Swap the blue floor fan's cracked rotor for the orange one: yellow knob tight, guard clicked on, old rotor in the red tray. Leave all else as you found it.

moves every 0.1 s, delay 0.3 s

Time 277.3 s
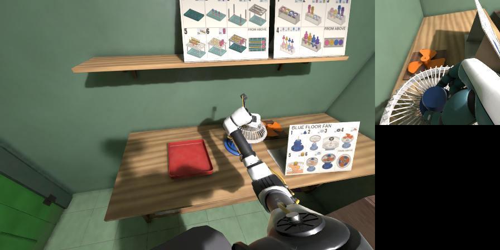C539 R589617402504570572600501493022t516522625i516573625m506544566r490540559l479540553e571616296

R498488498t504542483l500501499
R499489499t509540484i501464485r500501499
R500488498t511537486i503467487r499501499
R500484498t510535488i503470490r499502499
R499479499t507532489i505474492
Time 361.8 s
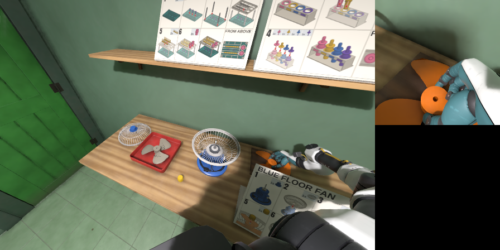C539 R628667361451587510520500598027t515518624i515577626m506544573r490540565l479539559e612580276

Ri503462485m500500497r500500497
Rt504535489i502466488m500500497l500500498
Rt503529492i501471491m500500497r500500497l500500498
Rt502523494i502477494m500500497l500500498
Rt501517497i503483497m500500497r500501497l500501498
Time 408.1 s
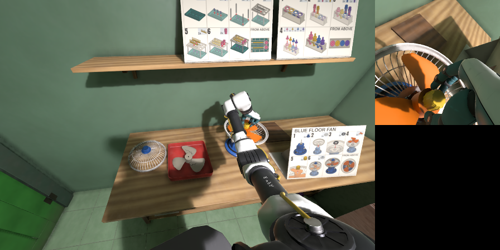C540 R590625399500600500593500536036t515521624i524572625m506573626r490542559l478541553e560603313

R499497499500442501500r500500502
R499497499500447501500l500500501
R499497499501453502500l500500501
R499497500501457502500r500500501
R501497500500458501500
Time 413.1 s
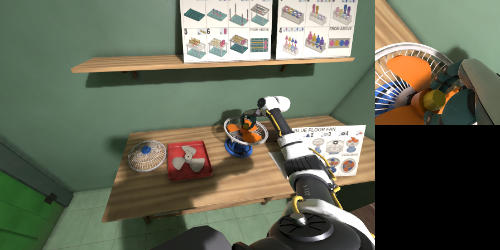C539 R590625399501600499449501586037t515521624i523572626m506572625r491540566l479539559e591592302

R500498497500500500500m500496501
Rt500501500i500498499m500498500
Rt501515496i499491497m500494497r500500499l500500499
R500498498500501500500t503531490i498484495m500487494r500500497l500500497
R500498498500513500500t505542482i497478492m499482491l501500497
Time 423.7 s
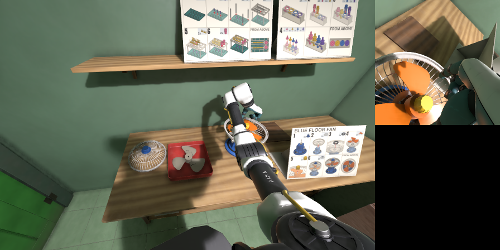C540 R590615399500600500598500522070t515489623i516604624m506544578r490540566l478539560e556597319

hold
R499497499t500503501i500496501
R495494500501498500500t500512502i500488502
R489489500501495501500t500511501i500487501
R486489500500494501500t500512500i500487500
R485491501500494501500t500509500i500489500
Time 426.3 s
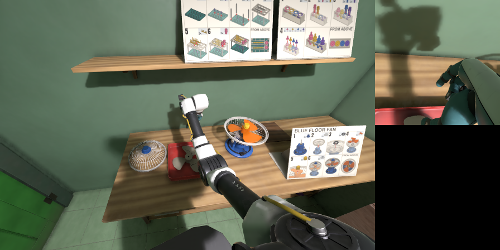C539 R499627403465593488525522594038t515511625i515583625m506544574r490540566l478539560e521607311

R448516483503486512500
R447515482504486513500
R448515482504486513500
R448515481504486513500
R450513481505486513500
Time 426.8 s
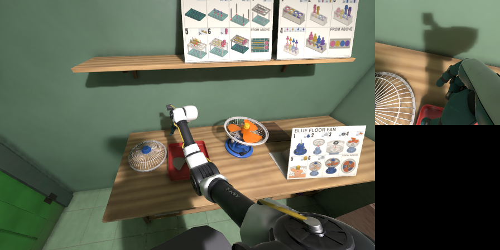C539 R471636396451585481494519598038t515511625i515583625m506544574r490540566l478539560e514611305

R453512480506487513500
R460512483505490511500
R470510487504493508500
R483505492503496505500
R494501496501498503500
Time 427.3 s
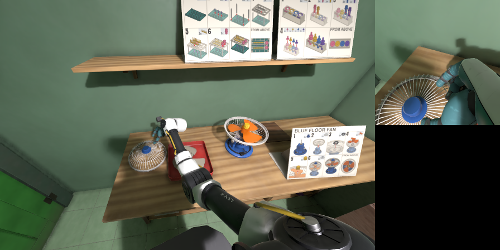C539 R444644387438574473466507594038t515511625i515583625m506544574r490540566l478539560e507613300

hold
R500498499500500500500
R500498499
R499499498
R497507498
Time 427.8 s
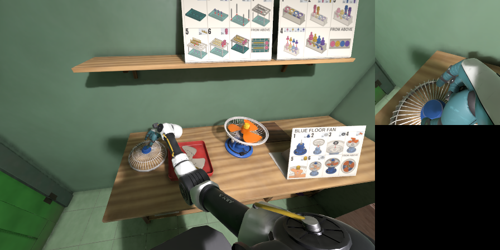C539 R436647383434569471459500591038t515511625i515583625m506544574r490540566l478539560e506613300

R494516496
R492522496
R493522496t500503500i500496500
R495519497t500504500i500495500
R497517497t500504500i500495500
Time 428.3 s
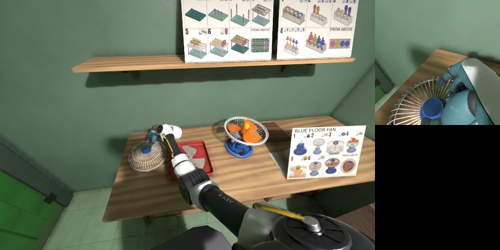C539 R435650383434569471459500591038t515511625i515583625m506544574r490540566l478539560e505612300

R498511498t500499500i500499500
Rt500506499i500493499m500500499r500500499l500500499
Rt500501500i500499500m500499500r499500500l501500500
Rt500507499i500493499l501500500
Rt500508499i500492499m500500498r500500499l500500499
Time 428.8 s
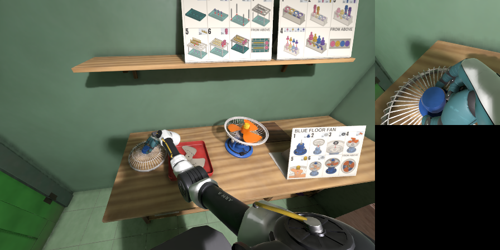C539 R433660382434569471459500591032t515514625i515578625m506544574r490540566l478539560e504610301

Rt500509499i501490499r500501498l500500498
Rt500509499i501490499m500500497r500500497
Rt500510498i501489498m500500498r500501498l501501498
Rt500512498i501488498m500500498r500500498
Rt501514497i502486497
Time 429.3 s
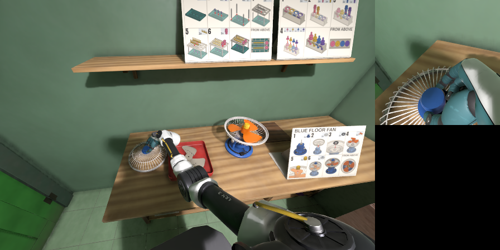C539 R433660382434569471460500591022t515521624i515572625m506544572r490541564l478539558e504610301

Rt501515497i502485497r500500499l500500499
Rt501516497i502484496m500500499
Rt501517497i502483496r500501499l500500499
Rt501519496i502482495
R500499499t501520495i502481495m500500499
Rt501521495i503479495r500500499l500500499
Rt502522494i504478494
hold
Rt501524493i503476492m500500499r500500499
hold
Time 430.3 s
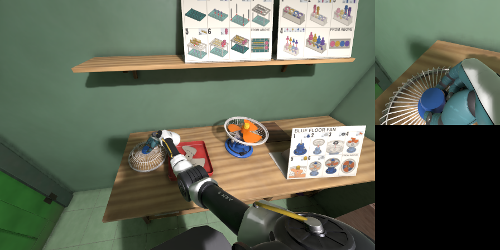C539 R433660382434569471459500591020t515522624i515570625m507543568r490541561l478540555e504610302

R499496499t501526492i503474491l501501499
R500489499
R500483499t503528491i505473490m500501499r500501499
R499480499t503529491i505472490
R499484498t503530490i504470489m500501499r500501499l500500499
R499490498
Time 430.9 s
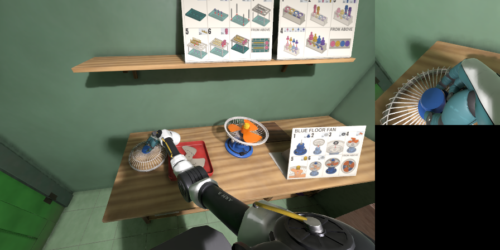C539 R433658382434569471459500591020t515522624i515570625m507544567r490541560l479541554e504610301

Rt504532489i504469488m500500499r500500499
Rt504533488i506468487m500500498
Rt504534488i506467487r500500498l500501499
R500494500t504535487i506466486
R500486503500503500500t504534488i506467487m500500499r499501498l500501499
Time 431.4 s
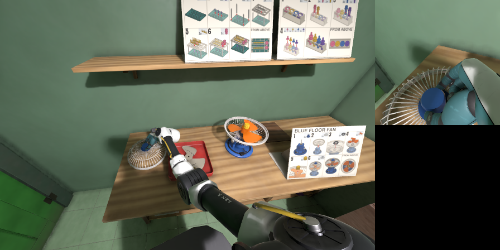C539 R433654382434569471459500591020t515522624i514570625m507545566r490542558l479541553e504611300

R500481505500505500500t504533488i504468487l500500499
R500483505500504500500t505532489
R501483507501504500500i504469488m500500499
R505477513501506500500t505533488i502467486
R510469518500509500500t506535488i502466486
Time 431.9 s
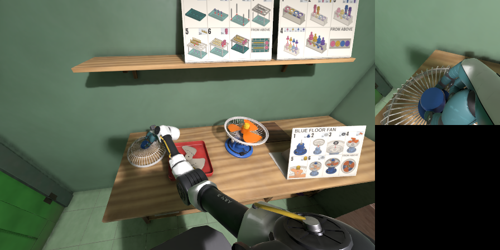C539 R433650384433569473463500593020t515522624i516570625m507545564r490543556l478542551e503612299

R519462523500512500500t505534488i505467487
R527460525500515500500t504532489i506469488
R535462524501516500500t503531490i504470489
R540465520501515500500t503530490
R544468517500515500500t502529491i505472490
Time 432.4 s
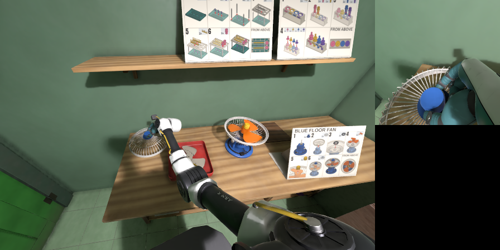C539 R439635394430569484478500598020t516522624i516570625m507545563r490543556l478542551e504610301

R547470514500516500500
R549474510500516500500t502528491
R551476508500516500500
R551477506500516500500
R552479504501517499500t502529491
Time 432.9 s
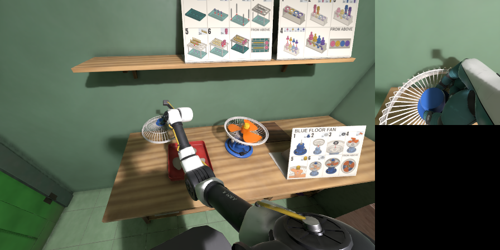C539 R461619404428569505506499600020t516522624i514570625m507545563r490543556l478542551e510612303

R553480503501517499500
R554482501500517500500
R553483499500517500500
R554485498500518500500
R553486497500518500500
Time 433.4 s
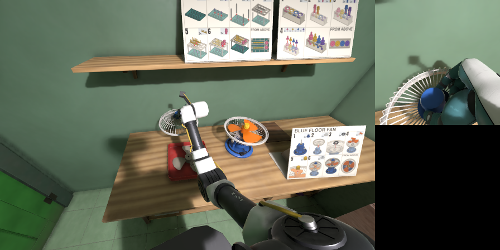C539 R488609409433569526536499593020t516522624i514570625m507545563r490543556l478542551e522617303

R555487496500519500500
R555487495501519499500
R554488494501519499500
R554489493500519500500
R554490492500519500500
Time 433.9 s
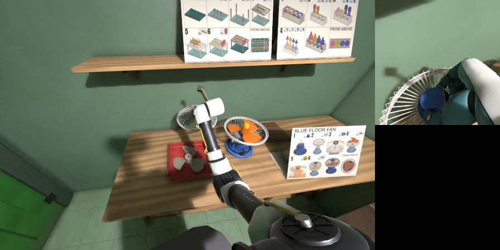C539 R517603409445569547564499577020t516522624i514570625m507545563r490543556l478542551e536619303

R552492492500519500500
R552492491500520499500
R552493490500520499500
R551494490501520500500t501529491i505471490
R550496489501519500500
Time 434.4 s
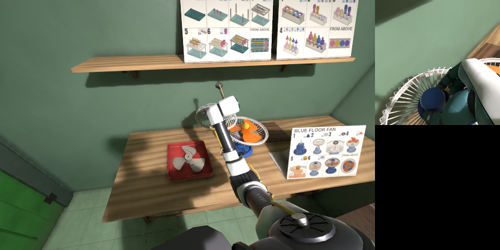C539 R546599406464569563586499551020t516522624i514570625m507545563r490543556l478542551e552618302

R550498489500519500500
R549499488500520500500
R545502488500519500500
R537505489500516499500
R528508491500513499500
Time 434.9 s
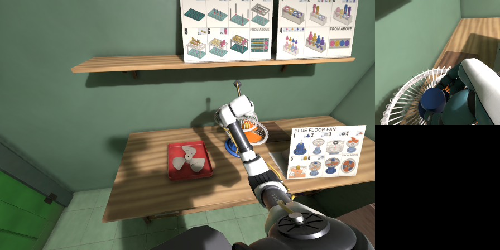C539 R574597402487568572598499518020t514522624i514570625m507545563r490543556l478542551e568614300

R516507494500509500500t503528491i505472490
R506509497500505500500
R501515498
R500522498500501500500t503530491i504470489
R500524498500501500500
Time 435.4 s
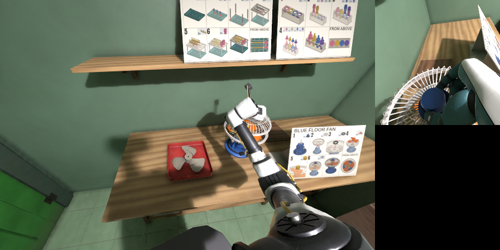C539 R590601398505568573600499495020t514522624i515570625m507545563r490543556l478542551e576612297

R500521499
R499510499
hold
hold
Rt503529491i505472490
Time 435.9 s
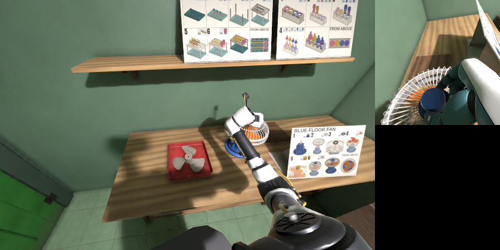C539 R590613398506568573600498493020t514522624i514570625m507545563r490543556l478542551e575616294

hold
hold
R499497499
hold
Rt503530490i505471489
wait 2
R499500498499500501500
R499503497498500502500
R500505497
R500507498
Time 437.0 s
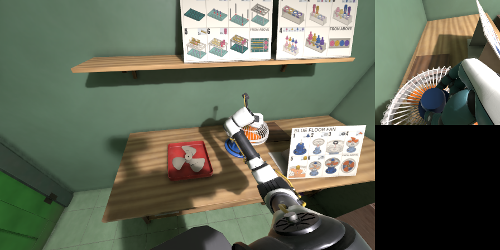C539 R590613398506568573600498493020t514522624i514570625m507545563r490543556l478542551e575616294

R500505500499500500500
R499503502t503531490i505470489
R499503504
R499503505i506469489
R499503502501500500500
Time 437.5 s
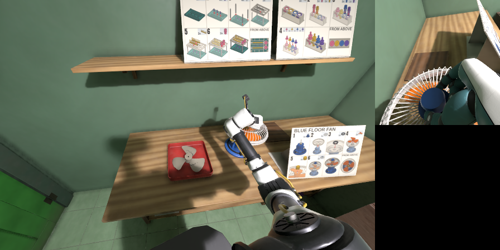C539 R590615398505569572600500493020t515522624i514570625m507545563r490543556l478542551e576616293

R499502498503500500500t501533489i502468487
R499503499t498542483i492462481
Rt500544481i494459478
Rt503541482
Rt504538484i504459480
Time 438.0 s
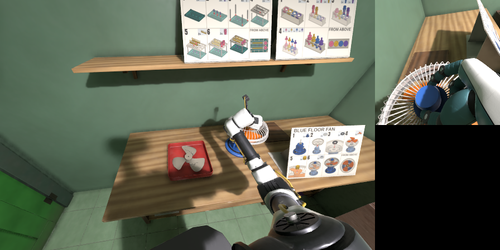C539 R591616399504569573600501493020t521522624i529569626m507545563r490543556l478542551e576616294

R497501498500500499500t505535487i505461483
R498504498t505533488i505461484
R498508498t504532488i504462484
R498512498t504531489i505464485
R498515499i504464486
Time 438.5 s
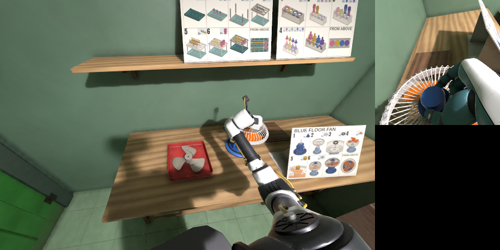C539 R590616399505568573600500493019t516525624i516572625m507545563r490543556l478542551e575617292

R498519499t501533488i503463485
R498523499
R497522499
Rt500535486i502461483
R498520501t500537485i502459482
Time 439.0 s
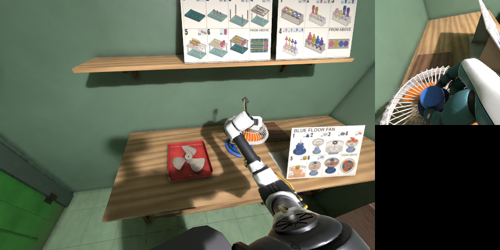C539 R591617399505566575600499494019t518525624i517572626m507545563r490543556l478542551e576617292

Rt500538484i502458481
hold
R498516500t500537484
R498510500
R498505500
R498501500
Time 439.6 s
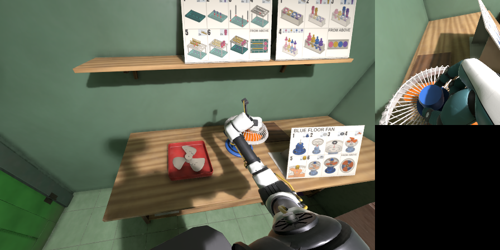C539 R591618400506565576600498494018t520525624i519573626m507545563r490543556l478542551e576618292

R497498499
R497496498t502536485i504460482
R497494498t503534486i505460483
R498492498t504533487i505461484
R497492498i504463485
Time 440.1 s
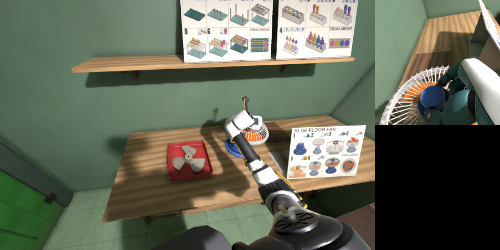C539 R591617399505568573600500494018t516525624i516572625m507545563r490543556l478542551e576617292

Rt505531488i505464486
Rt506530489i505465487
R498492497
Rt504532488i503464486
Rt506529490i506466488
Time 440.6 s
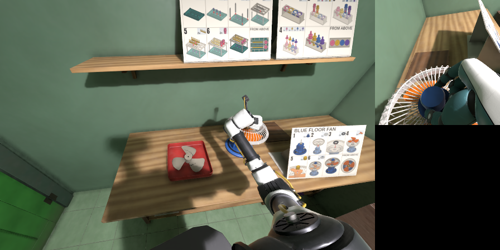C540 R590617398505569572600501493019t516525624i518572626m507545563r490543556l478542551e575616292

R497495497t506528491i505467489
R498499497t505524493i505472492
Rt502510498i502488498
R498499497t500499500i500501500
Rt499497500i499502500
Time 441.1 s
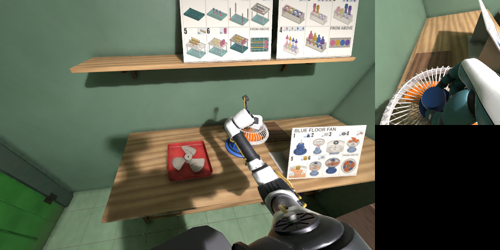C540 R590616398505568573600500493019t514525624i514573626m507545563r490543556l478542551e575616292

Rt499495500i499504500
Rt499490500i499506499m500499504r500499504l501498502
Rt500491500i500506499m500498507l501498503
Rt501496500i500505499m500498507r501497504l501498505
R499498499t501496501i500506500m500500506r500499505
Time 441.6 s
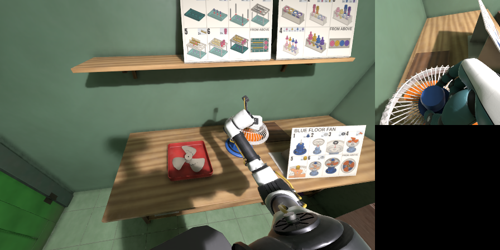C539 R590616398505568573600500493025t515521624i515577626m507545563r490543556l478542551e575617292

R499490499t500486500i500515500m500501505r500499505
R499479499t500475499i500522499r500501503l500500502
R499468496t500478498r500500502
R499462492r500500502l500500502
R499458484
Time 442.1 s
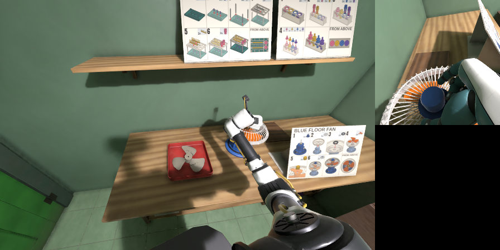C539 R590615398505568573600500493048t515505625i515593625m507543573r490540564l479539557e575616293

R499460477t500499500l501500502
R498465475
R498473479
R499483487
R499492495
